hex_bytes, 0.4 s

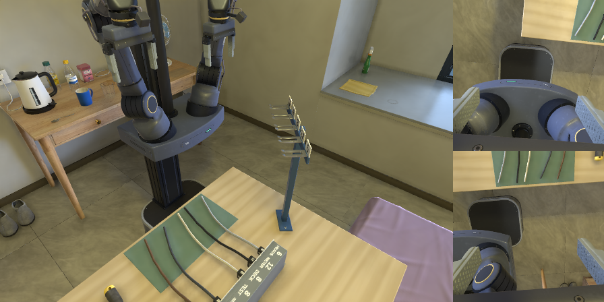R -248 294 736, 0 100 0, -65 0 -76, 110. L -25 346 984, 0 100 0, -65 0 -76, 110. Base. Camera 858, 0 61 79, 100 0 0

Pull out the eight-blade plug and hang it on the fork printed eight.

80181780680080080000080181680080080080000084A238951
